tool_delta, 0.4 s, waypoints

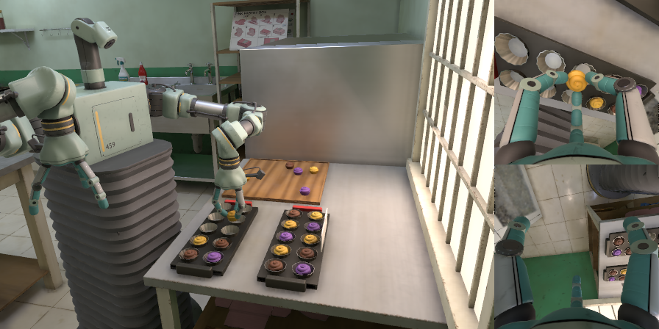R -399 345 756, 0 100 0, 81 0 59, 142, tips 0 -82 147, 71 41 147, -71 41 147. L -71 540 1027, 0 100 1, 57 1 -82, 32, tips 0 24 146, 21 -12 146, -21 -12 146. Base. Camera 623, -2 35 94, 100 5 0

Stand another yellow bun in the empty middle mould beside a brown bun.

R500500500500500500500 L480506509499500500485t500497498i496502498m503502498 B500500500
